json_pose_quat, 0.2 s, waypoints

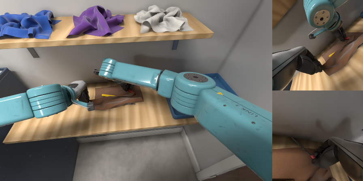R 621 -16 17, 0 0 -100, 74 -67 0, 6, tips 15 35 124, 21 56 125, 4 56 125. L 505 160 87, 17 0 -98, -98 0 -17, 0, tips 12 -41 125, 21 -45 124, 7 -50 127. Base. Camera 167 -9 491, 67 -8 -74, -12 -99 0
{"right": {"position": [0.621, -0.016, 0.017], "rotation": [0.001, 0.914, 0.406, 0.001], "gripper": 0.006, "thumb": [0.015, 0.035, 0.124], "index": [0.021, 0.056, 0.125], "middle": [0.004, 0.056, 0.125]}, "left": {"position": [0.505, 0.160, 0.087], "rotation": [0.061, -0.703, 0.706, -0.062], "gripper": 0.000, "thumb": [0.012, -0.041, 0.125], "index": [0.021, -0.045, 0.124], "middle": [0.007, -0.050, 0.127]}, "base": [0.000, 0.000, 0.000]}

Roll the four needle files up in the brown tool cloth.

{"right": {"position": [0.619, -0.017, 0.023], "rotation": [0.001, 0.912, 0.410, 0.001], "gripper": 0.000, "thumb": [0.017, 0.051, 0.119], "index": [0.020, 0.047, 0.121], "middle": [0.004, 0.051, 0.123]}, "left": {"thumb": [0.018, -0.070, 0.112], "index": [0.019, -0.031, 0.117], "middle": [0.005, -0.039, 0.121]}}
